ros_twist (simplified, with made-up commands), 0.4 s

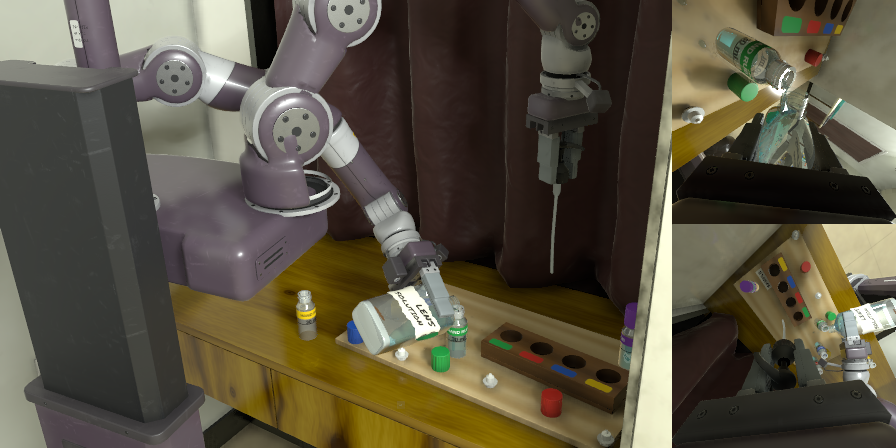R 359 -483 340, -1 1 -100, -81 58 1, 30. L 231 -329 113, -56 -61 -56, -16 -59 79, 56. Base. Camera -734 -704 770, 79 44 -42, 46 -88 -6

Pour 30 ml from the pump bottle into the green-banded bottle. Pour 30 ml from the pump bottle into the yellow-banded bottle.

right_twist: {linear: {x: 0.000, y: 0.000, z: 0.000}, angular: {x: 0.00, y: 0.00, z: 0.00}}
right_gripper: {position: 0.024}
left_twist: {linear: {x: 0.001, y: 0.007, z: -0.009}, angular: {x: -0.10, y: -0.12, z: -0.12}}
left_gripper: {position: 0.046}
cmd_vel: {linear: {x: 0.000, y: 0.000}, angular: {z: 0.000}}
